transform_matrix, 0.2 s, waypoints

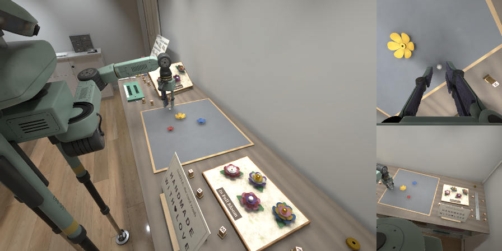R 621 324 917, 0 -1 -100, -74 68 0, 30. Base. Camera 397 -567 1406, 29 76 -58, 92 -38 -4
matrix: -0.676 -0.737 0.000 0.621 -0.737 0.676 -0.006 0.324 0.005 -0.004 -1.000 0.917; gripper: 0.030
base: 0.000 0.000 0.000

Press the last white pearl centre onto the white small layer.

matrix: -0.675 -0.738 0.000 0.621 -0.738 0.675 -0.004 0.324 0.003 -0.003 -1.000 0.916
